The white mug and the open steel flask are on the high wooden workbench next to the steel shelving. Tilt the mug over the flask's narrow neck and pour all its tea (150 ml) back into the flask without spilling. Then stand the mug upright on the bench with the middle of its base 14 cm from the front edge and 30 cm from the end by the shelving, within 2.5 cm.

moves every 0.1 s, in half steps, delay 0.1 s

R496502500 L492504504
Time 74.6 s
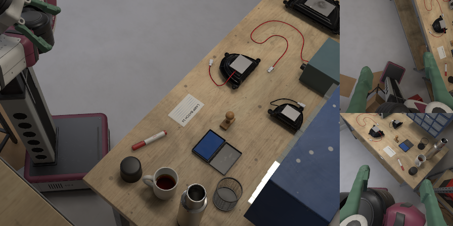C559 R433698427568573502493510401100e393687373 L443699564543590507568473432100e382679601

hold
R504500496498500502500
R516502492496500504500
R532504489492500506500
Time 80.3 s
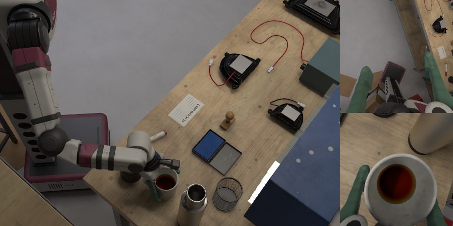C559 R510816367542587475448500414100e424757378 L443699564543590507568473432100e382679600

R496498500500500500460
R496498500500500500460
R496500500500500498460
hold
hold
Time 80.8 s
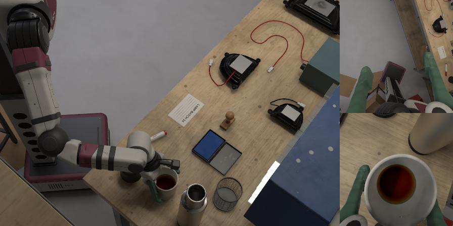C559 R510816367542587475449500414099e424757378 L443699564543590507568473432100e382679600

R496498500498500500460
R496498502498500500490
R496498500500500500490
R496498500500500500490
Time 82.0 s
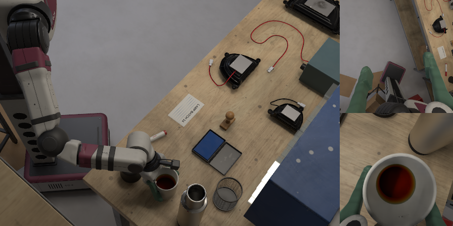C559 R510816367542587475449500414087e424757378 L443699564543590507568473432100e382679600

hold
R494496500
hold
hold
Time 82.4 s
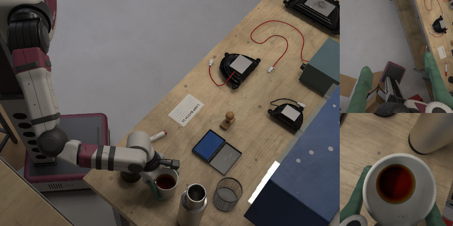C559 R510816367542587475449500414087e424757377 L443699564543590507568473432100e382679600

R494488502
R496476502500502500500
R500456504500504500500
R504438508500506498500
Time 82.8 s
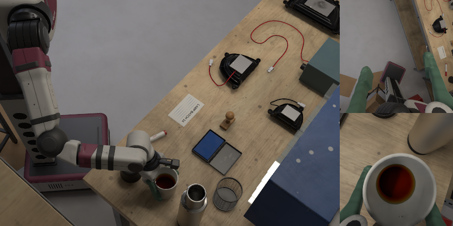C559 R510814367542587475448500414087e424756377 L443699563543590507568473432100e382679600

R512422514500512498500
R521412519502518500500
R533408521502522500500
R541412521504528500500
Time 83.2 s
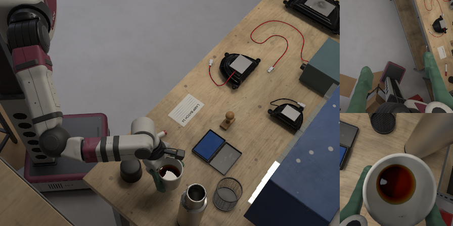C559 R513798370539587472441501419087e428749374 L443699563543590507568473432100e382678600

R547418519506530498500
R550424513508532498500
R550432507510532496500
R548438503512532496500
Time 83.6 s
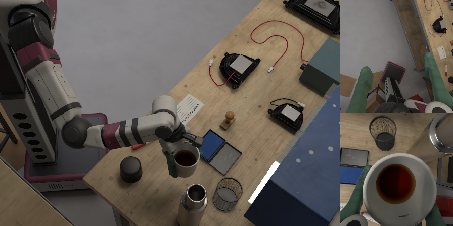C559 R524781373532589468424504435087e445744380 L444699564543590507568473432100e382679600

R542446497514530494500
R536450491516530492500
R530456487518528491500
R524460485518524489500
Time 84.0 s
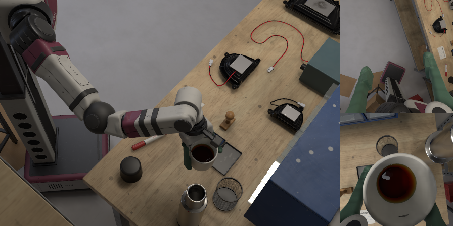C559 R535769372527592471411512455087e458735387 L444699564543590507568473432100e382679600

R515466480520522487500
R507472478524520485500
R497476478527514483500
R489480478525510483500
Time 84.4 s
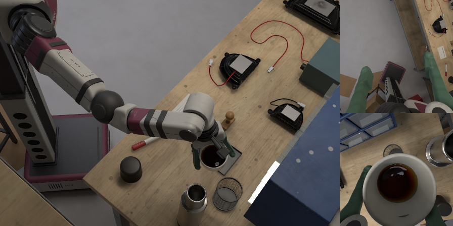C559 R541762368531594483407526474087e463725388 L444699564543590507568473432100e382679600

R483486477520508485500
R480490483518504487500
R480492491512502490500
R482494497506502494500
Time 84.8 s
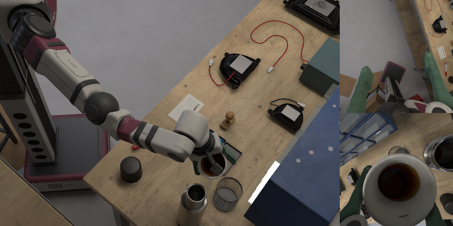C559 R540760362541591498410540485087e459722384 L443699563543590507568473431100e382679600

hold
R488496506502500498500
hold
hold
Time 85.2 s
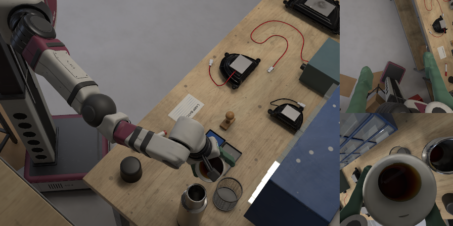C559 R540759361542591500410542486087e458722383 L444699564543590507568473432100e382679600

hold
hold
R486498508
R484498510
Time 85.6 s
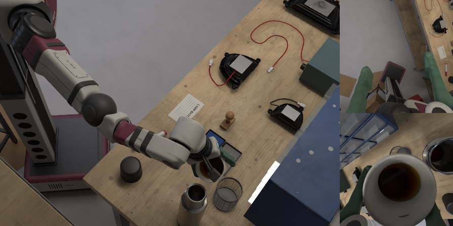C559 R540759361542591500410542486087e458722383 L443699563543590507568473432100e382679600

hold
hold
hold
R488494500504504496500
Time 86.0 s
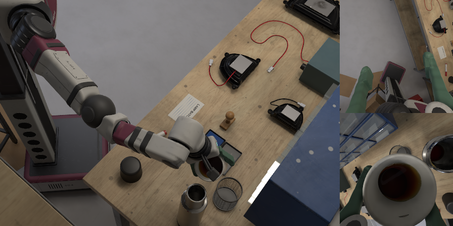C559 R539760362542591500410542486087e458723383 L443699564543590507568473432100e382679600

R488492496508506492500
R488488490512510488500
R486486486518512487500
R486486486523514483500
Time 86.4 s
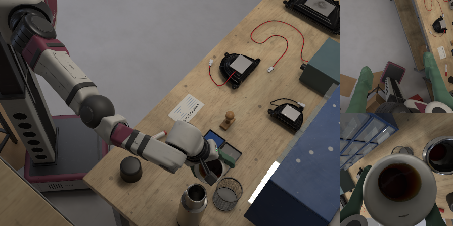C559 R540758359547588504412548494087e456721381 L444699564543590507568473432100e382679600

R486486488523516481500
R486486492523516479500
R490488496525514477500
R494488500523514477500
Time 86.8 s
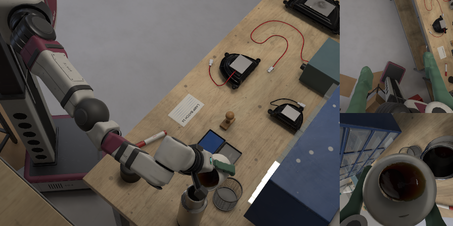C559 R540756356559580513419558511087e453723379 L444699563543590507568473432100e382679600

R494486504521512479500
R494488506517508482500
R492492506510506488500
R492494506506504492500
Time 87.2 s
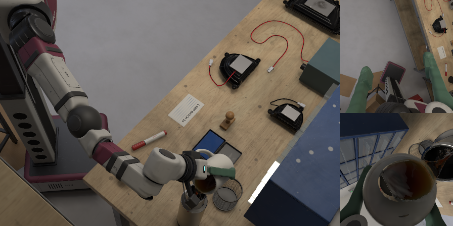C559 R541754354571567519430566527087e449727377 L443699563543590507568473432100e382679600

R490492506506504492500
R490494506506504492500
R490494506504502492500
R488494506504502492500
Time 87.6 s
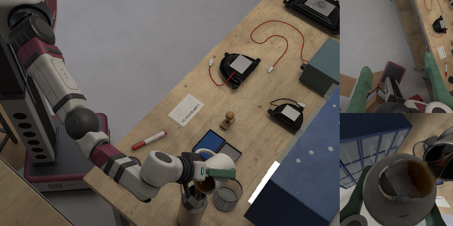C559 R542753354576562521435569533087e447729376 L444699564543590507568473432100e382679600

R488494504504504492500
R488494504506504494500
R488494504506502494500
R490494504504502492500
